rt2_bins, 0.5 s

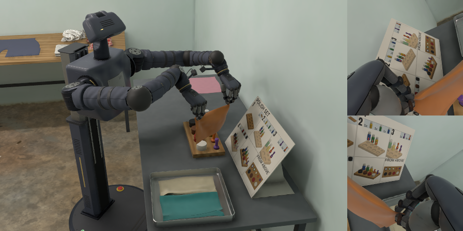R 519 41 257, 10 -4 -99, 96 -26 10, 0, tips 17 33 124, 24 45 124, 6 44 124, -10 43 56, -22 42 51. L 597 228 258, 9 -4 -99, -87 49 -10, 0, tips 16 -31 122, 21 -41 122, 5 -41 122, -10 -43 56, -22 -42 51. Base. Camera 1024 -1244 1070, -38 77 -50, 90 44 -1

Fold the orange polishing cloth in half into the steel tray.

0 128 128 128 128 128 128 255 128 128 128 128 128 128 128 128 128 128 128 128 128 128 128 128 128 128 128 128 128 255 128 128 128 128 128 128 128 128 128 128 128 128 128 128 128 128 128 79
